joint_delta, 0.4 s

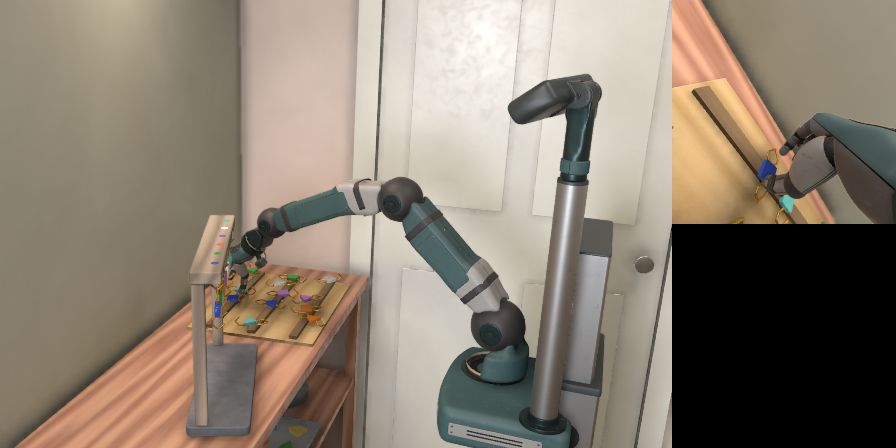R joints 9 39 76 24 -24, 759 -114 58, 8 -26 -96, 98 17 4, 21, tips 16 22 125, 15 73 126, 7 43 74. Torso joints 468. Base. Camera -97 1491 798, 32 -90 -30, -94 -34 3

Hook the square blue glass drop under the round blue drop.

R502509508482501499t500501500m500500499 B500500500
